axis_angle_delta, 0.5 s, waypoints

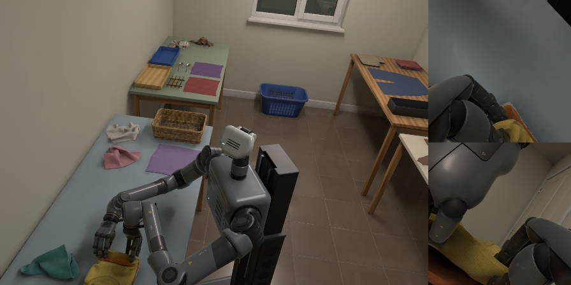R 576 -32 873, 26 65 -71, 30 65 70, 5, tips 16 29 123, 24 50 125, 6 50 126, -13 48 121. L 464 14 873, 26 64 -72, 25 67 70, 3, tips 15 -36 124, 24 -55 124, 6 -56 125, -13 -50 121. Base. Camera 506 933 2098, -28 -77 -57, -95 29 9

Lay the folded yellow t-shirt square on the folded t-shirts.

right position: 0.0 0.0 0.0; gripper: 4.0; thumb: 0.1 -1.2 0.1; index: 0.2 2.5 0.1; middle: 0.0 2.6 -0.2; ring: -0.3 2.6 0.1
left position: 0.0 0.0 0.0; gripper: 4.0; thumb: 0.2 2.1 0.0; index: 0.2 -2.1 0.0; middle: 0.0 -2.1 0.0; ring: -0.2 -2.3 0.0
base: 0.0 0.0 0.0
